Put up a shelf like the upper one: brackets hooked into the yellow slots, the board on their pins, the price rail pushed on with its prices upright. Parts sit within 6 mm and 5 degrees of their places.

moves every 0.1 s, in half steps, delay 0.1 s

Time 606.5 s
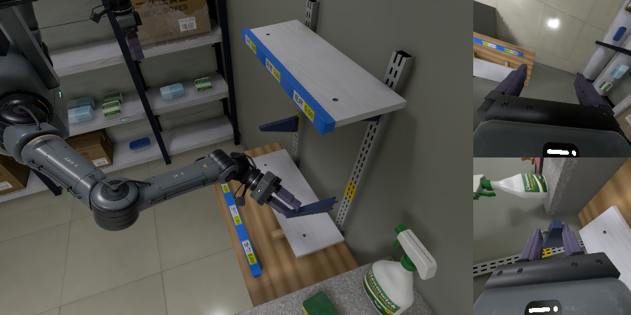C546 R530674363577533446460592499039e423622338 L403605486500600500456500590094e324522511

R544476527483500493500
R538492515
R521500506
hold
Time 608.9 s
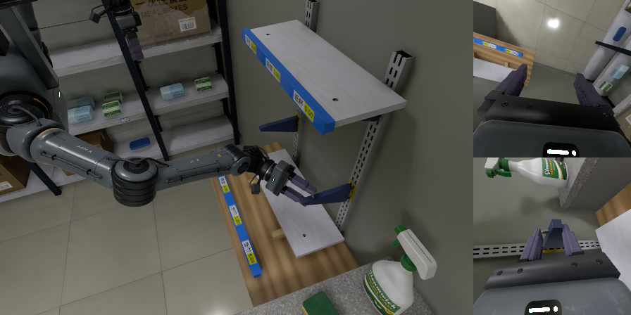C546 R541670368579522442466593488039e431621353 L403605486500600500456500590094e324522511

hold
hold
hold
hold
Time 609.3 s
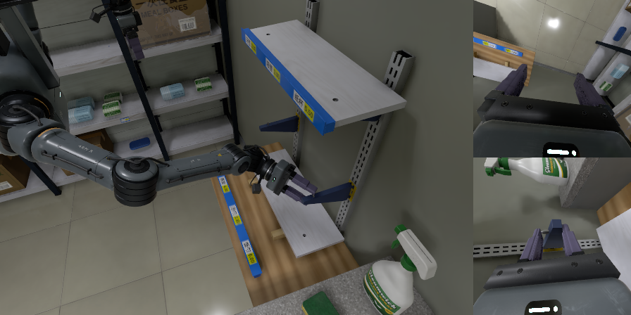C546 R542670369579522443466593489039e431621352 L403605486500600500456500590094e324522511

hold
hold
R496500499500502498500
R494500499
R500498500
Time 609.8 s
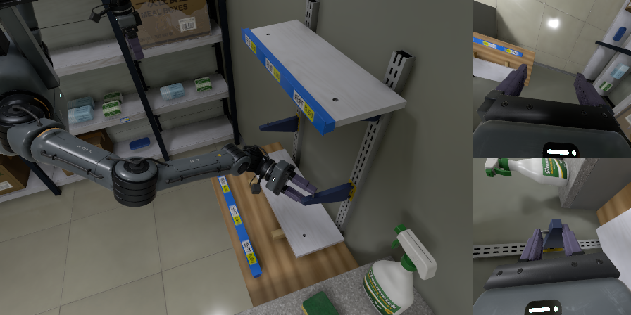C546 R541670369579522443466594489039e431621352 L403605486500600500456500590094e324522511

R508498501
R511498504
R511498504
R511500504
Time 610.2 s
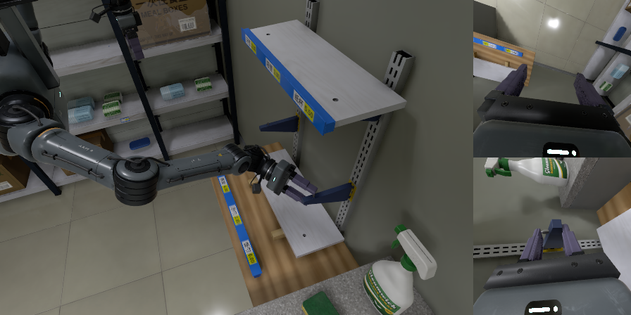C546 R542670369579522443467594489039e431621353 L403605486500600500456500590094e324522511

R509502504
R504506501
R504510501
R502510500
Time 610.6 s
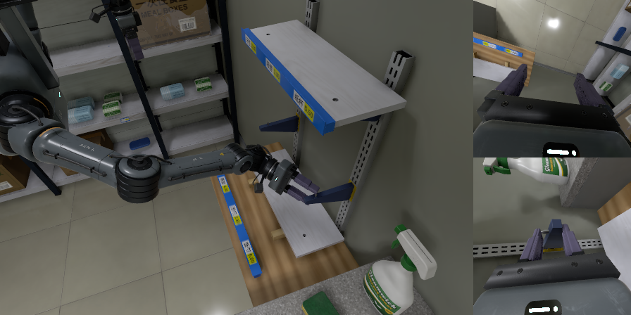C546 R544670369579522442467594489039e432622355 L403605486500600500456500590094e324522511

R500506502
R496502499
hold
hold
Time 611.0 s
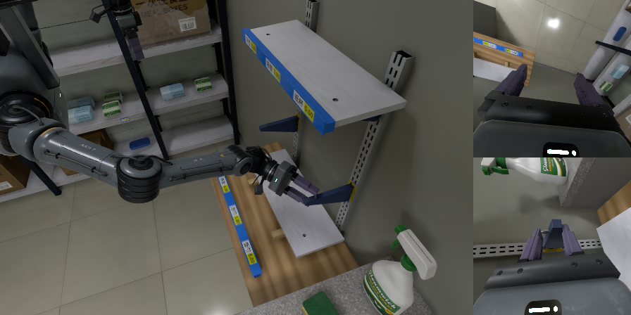C546 R543672369579521442467594489039e432622355 L403605486500600500456500590094e324522511

R498500500500500500533
hold
R500500500500500502500
hold
R500502500
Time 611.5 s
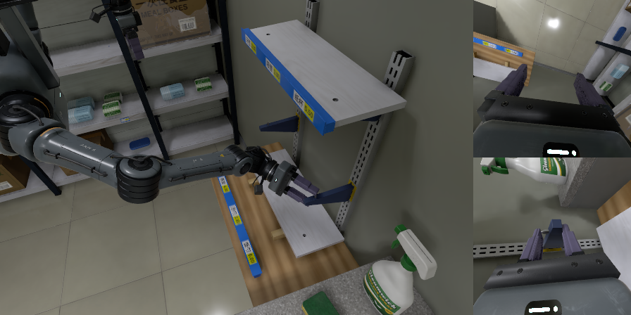C546 R543672369579521443467594489043e432622355 L403605486500600500456500590094e324522511

hold
hold
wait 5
R498498500
hold
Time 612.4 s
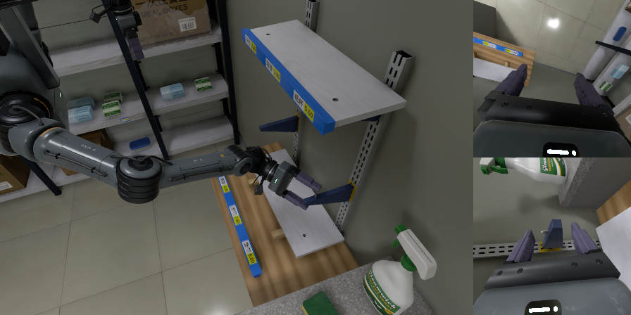C546 R543672369579522443466594489072e432622355 L403605486500600500456500590094e324522511

R500500498
hold
R498500502
R481494515
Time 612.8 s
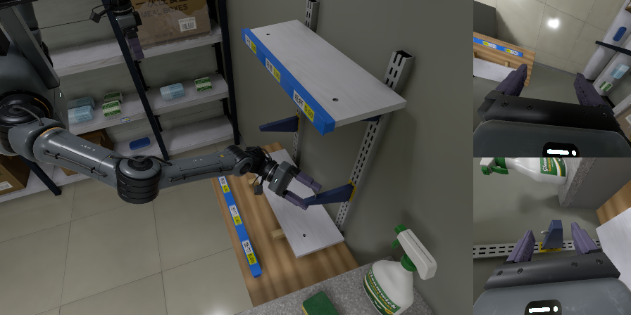C546 R543672369579522443467594489072e432622355 L403605486500600500456500590094e324522511

R464494528
R454516540507494505500
R450540550514486511500
R455566546519476516500
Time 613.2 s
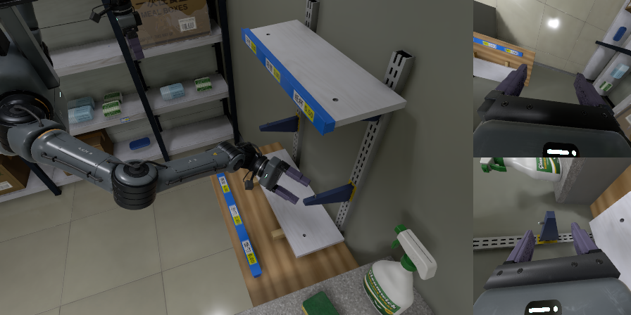C546 R535674376580526446464593492072e430623351 L403605486500600500456500590094e324522511

R465584544525470517500
R474586540528466515500
R477580536526462511500
R477572534524458502500
